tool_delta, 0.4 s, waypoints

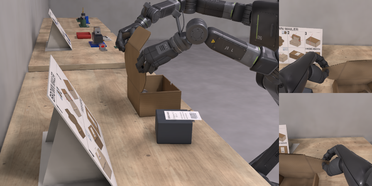R -55 289 1534, -2 76 -65, -100 -1 2, 0, tips 16 43 121, 22 56 123, 6 58 123, -10 40 63, -21 39 56. L 25 290 1185, -30 76 57, 89 1 45, 0, tips 16 -43 121, 22 -56 123, 6 -58 123, -10 -40 62, -21 -39 56. Base. Camera 495, 0 31 95, 100 -1 0

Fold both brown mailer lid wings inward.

R499496499497501504500t503522490i499489496m499486494r500500496l500501497 L500504500503501496500t503479490i498511496m500514494r500500495l500500497 B500500500
